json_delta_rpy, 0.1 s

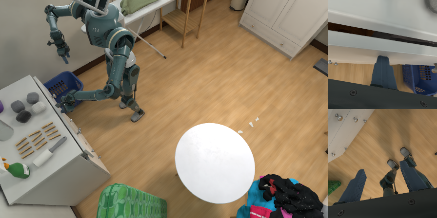R 323 -195 993, 10 8 -99, -59 -80 -12, 65. L 588 117 893, 57 -29 -77, -20 -96 21, 0. Base. Camera 509 1066 2134, -34 -33 -88, -73 69 2

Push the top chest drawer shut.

{"left": {"position": {"x": 3.9, "y": 0.0, "z": 0.0}}}
